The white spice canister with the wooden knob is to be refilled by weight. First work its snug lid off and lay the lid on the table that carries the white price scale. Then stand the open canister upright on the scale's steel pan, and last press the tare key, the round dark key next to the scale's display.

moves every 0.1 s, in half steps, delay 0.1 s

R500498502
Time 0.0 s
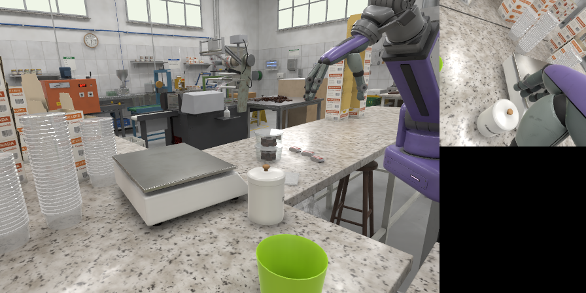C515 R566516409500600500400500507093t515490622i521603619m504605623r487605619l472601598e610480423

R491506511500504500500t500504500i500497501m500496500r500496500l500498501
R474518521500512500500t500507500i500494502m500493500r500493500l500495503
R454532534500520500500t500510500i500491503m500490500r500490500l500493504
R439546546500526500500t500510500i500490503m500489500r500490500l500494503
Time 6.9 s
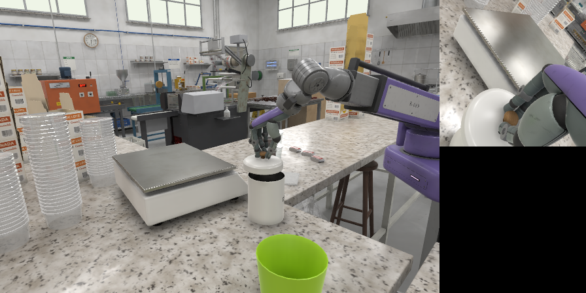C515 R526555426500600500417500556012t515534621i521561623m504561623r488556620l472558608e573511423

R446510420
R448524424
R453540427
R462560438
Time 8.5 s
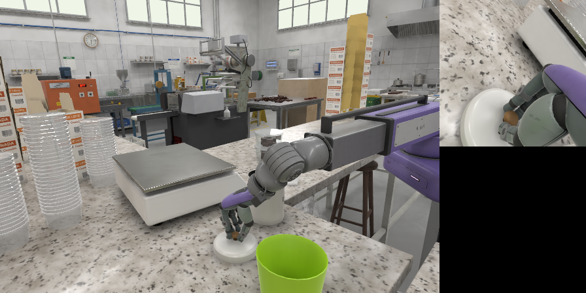C515 R506596395500600500417500556013t515534622i522561623m503561623r488556620l472558608e553545396

Rt502515495i499492498
Rt501507499i499504500m501499499r500501500
Rt499483505i501529499m500518501r499509501l499505501
Rt502449498i502554489m499550495r498541499l494525499
Rt499435487i500560477m500558486r499561490l492546489
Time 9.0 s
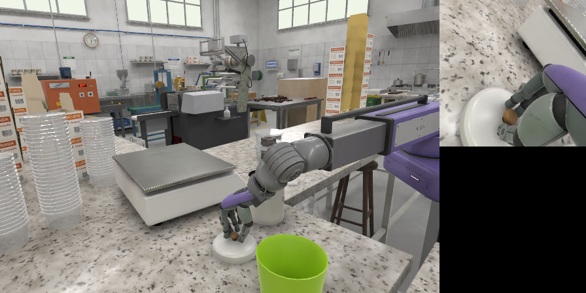C515 R506596395500600500417500556032t515528624i522578624m504572624r487562621l472561608e553545396

R502500502t499450483m501547481r501561480l495554474
Rt498473483i498517486l500541471
Rt500489490i499504494l503521479
Ri500502497m500506496r500507494
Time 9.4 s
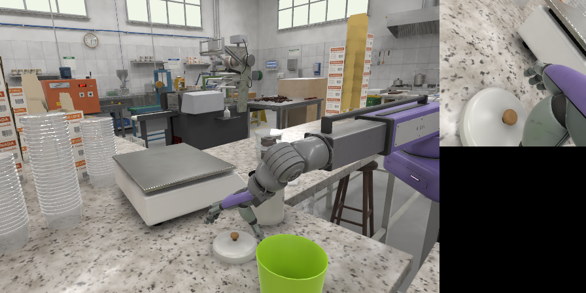C515 R506596395500600500417500556093t514466609i521629602m504627606r487628603l466620583e553545396

Rm500504497l501503496
R502482502r500502498
R502462502
R502438502
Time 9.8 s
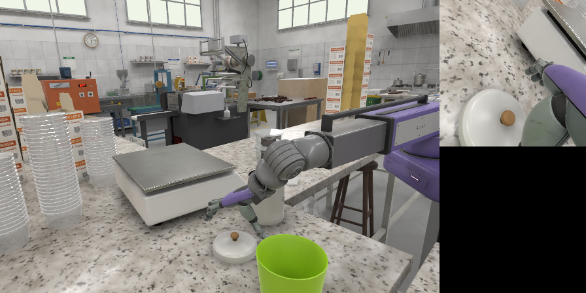C515 R506594395500600500417500556093t515463605i521630599m504632603r487632599l467624576e553544396

R502418504
R505408511
R512406519m500500501r500499501l501499501
R522412532t500503502i500496504m500496504r500496504l502497505
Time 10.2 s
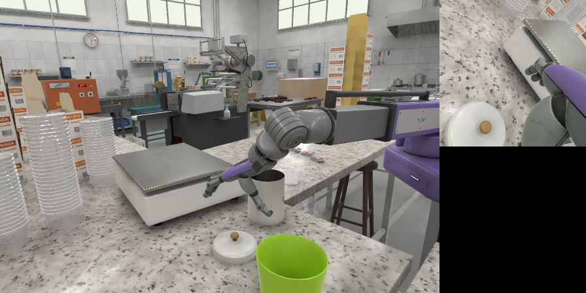C515 R507576397500600500417500556093t515463605i521630599m504632603r487632599l468624576e553530397

R532424548t500507505i500493507m500492507r500492507l502495507
R540444564t500508507i500495505m500494505r500495505l502493509
R547464575t500505503i500495505m500495505r500495505l501497504
R554484582t500503502i500496503m500496503r500496503l501497503
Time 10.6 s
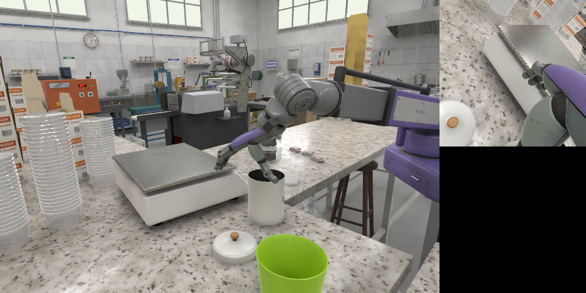C515 R514562408500600500417500555093t515470611i521624605m504625609r487626606l470618585e560517406

R556500582t500502502
R552508578t500501501i500496502r500498501
R547510573t500500499i500499500
R538508562t500500501
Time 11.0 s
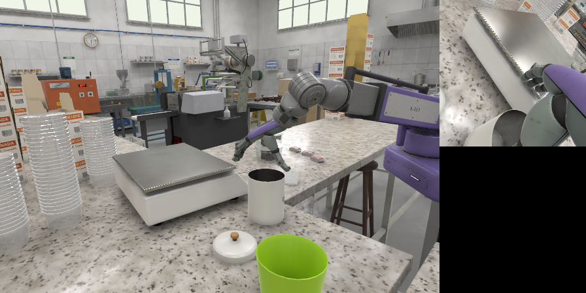C515 R526562425500600500417500556093t515472612i521620608m504622612r487622608l471616586e572517421

R527506541i500501500l500500501
R515504524
hold
hold
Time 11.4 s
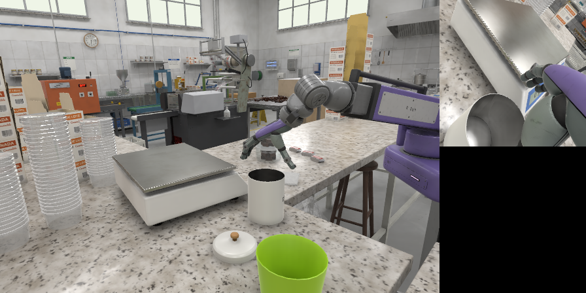C515 R531564432500600500417500556093t515472613i521620608m504622612r487622608l471616587e579518430

R502516502l500500499
R504536501
R504544501
R502544502t500502501i500497502m500499501r500499501l501498502
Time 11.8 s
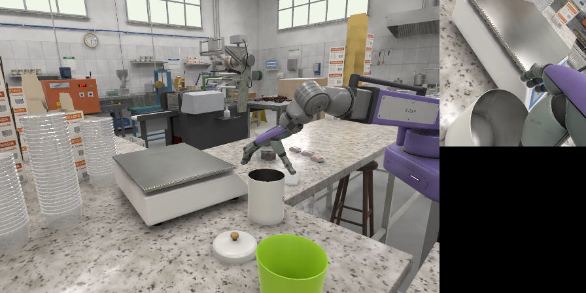C515 R531569432500600500417500556093t515472613i521620608m504622612r487622608l471616587e579522430

R500540502t500506502i500494504m500496503r500496503l501495505
R500532502i500494504m500496503r500495504
R502518504m500496504r500495504
Rt500501501m500497503
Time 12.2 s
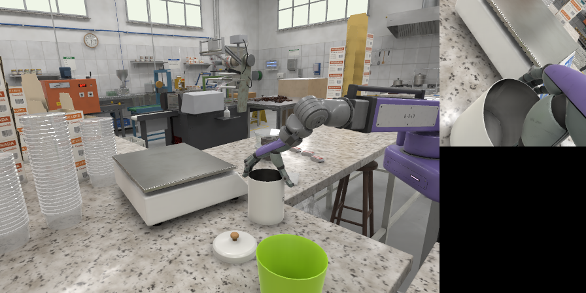C515 R531577432500600500417500556093t515476615i521615612m504618615r487618612l472612591e579529430

Rt500501501i500498501m500500499r500495503l500497503
Rt500502501i500497501m500500499
Rt500505503i500493503m500497501r500496502l500496503
Rt500508503m500496502r500496502l500496503
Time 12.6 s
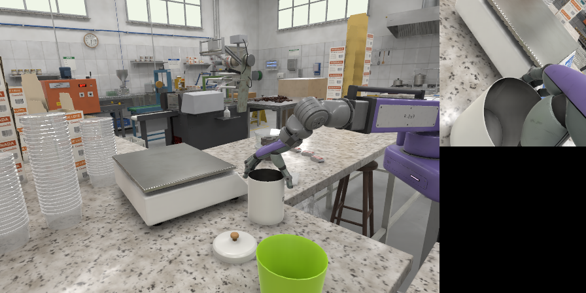C515 R531577432500600500417500556093t515479617i521613613m504617615r488613615l472609594e579529430

Rt500509503i500494503m500496502r500497502
Rt500509502i500494503m500497502r500497502l500497502
Rt500508502i500494503m500497502r500498502
Rt500508501i500491503m500496502r500497502l500498502
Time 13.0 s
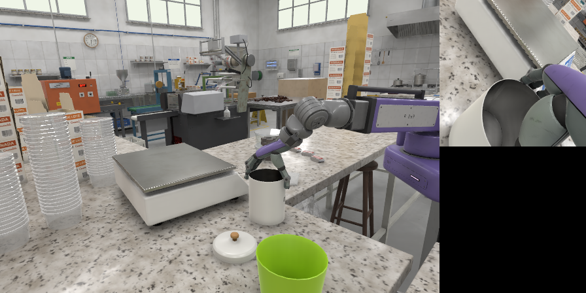C515 R531577432500600500417500556093t515489620i521609615m504612618r488609617l472604597e579529430

Rt501510501i499489504m500495502r500496502l500497502
Rt501511502i499489504m500495502r500494502
Rt501514502i499489504m500496501
Rt500516503i500487505m500496502l500498501
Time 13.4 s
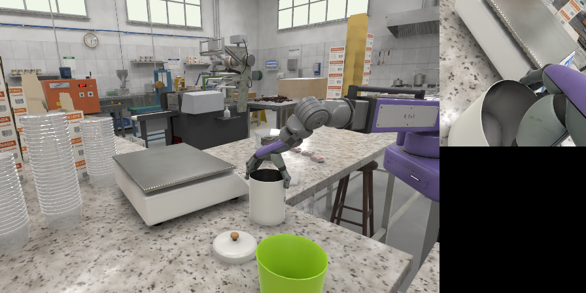C515 R531577432500600500417500556093t515489620i521607616m504607620r487607619l472601599e579529430

R500498502t500519503i500486505m500496502r500498501
R500482502t500520502i500484505
R502466502t500521502i499483505m500496501r501498501
R502458502
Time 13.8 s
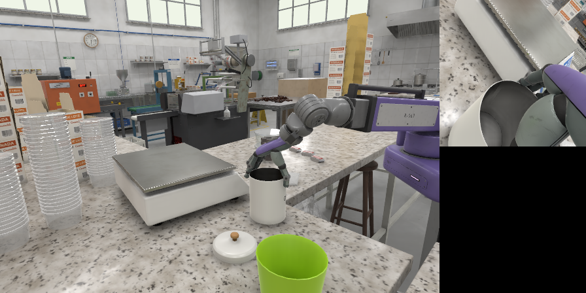C515 R531575432500600500417500556093t516490621i522608617m504606622r487607619l472599599e579528430

R500460502
R500474502t498520502r501496501
hold
hold
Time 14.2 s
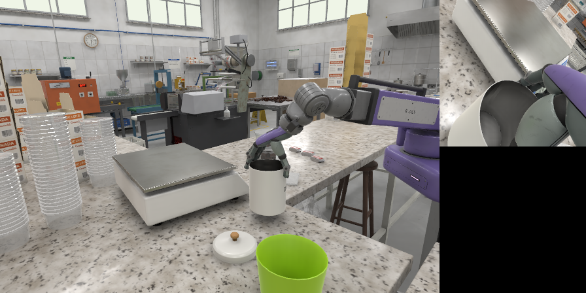C515 R531569432500600500417500556093t516490622i521608617m504606622r488606619l472599599e579522430

R495476505
R487452510
R480428515
R474414519
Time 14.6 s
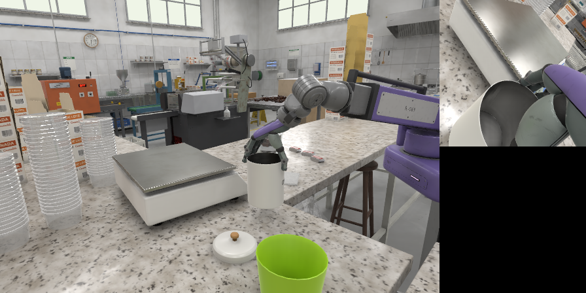C515 R529562433500600500417500556093t516490622i521608617m504606622r488605619l472599599e577518430

R466408522
R459410527500496500500
R446422535500492500500
R436434540500488502500t497521502
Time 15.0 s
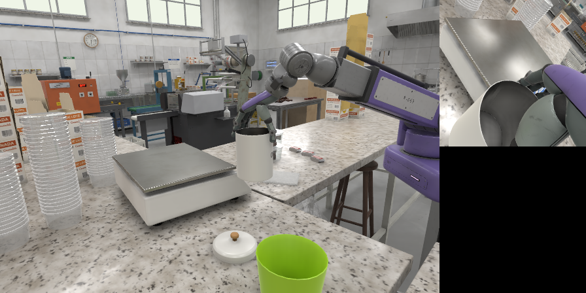C515 R520543438501600500416501554093t516490622i521608617m504606622r488605619l472599599e570502434

R425448545500486502500
R420462550502484502500
R416478553500482502500
R416490555500480500500
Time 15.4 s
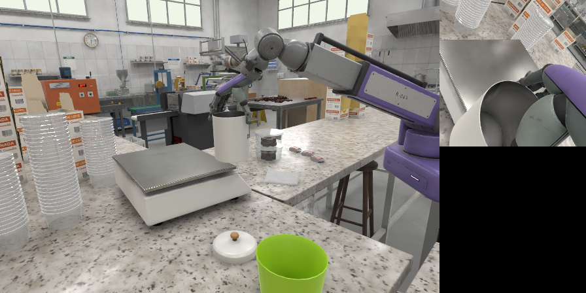C515 R503533448501600500410500544093t514490621i521608617m504606622r488606619l472599599e555492443

R412496555500478502500t500520502i499484505m500495501r501497501
R414500555500478502500
R416500555500478502500
R414500553498480502500
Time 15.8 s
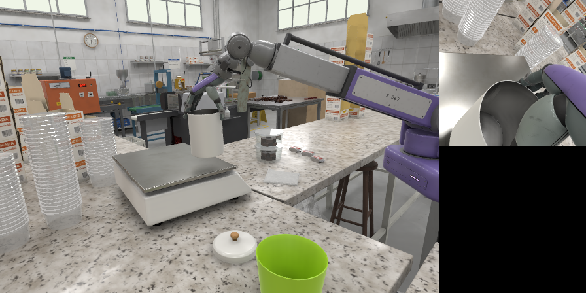C515 R484533460501600500404501528093t514490621i521609617m504606622r488606619l472599599e537491456

R414502553498480502500
R416504553500480502500
R425516547500482502500
R440528540500484502500
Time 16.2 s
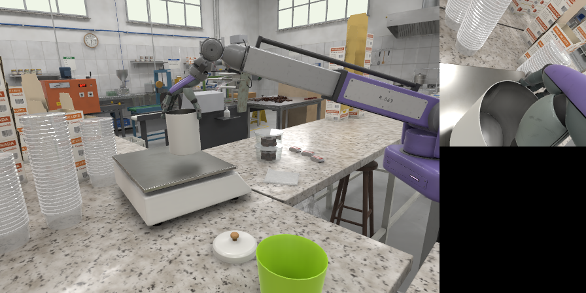C515 R465534471501600500401501513093t515490621i521609617m504606622r488606619l472599599e519491469

R466532522500490502500
R487532510
R500526502
R504520500t500515502i499488504m500497501r500498501
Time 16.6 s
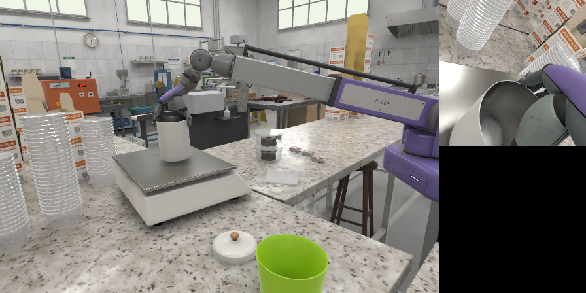C515 R458541475501600500400501507093t515490621i521609617m504606622r488606619l472599599e510496476

R502510500t500505501i500496502m500499500r500499500
Rt500499500i501500500m500501500r501500500
Ri501500500r500501500l500501499
Rt499499499i500499500m500501499l500502499
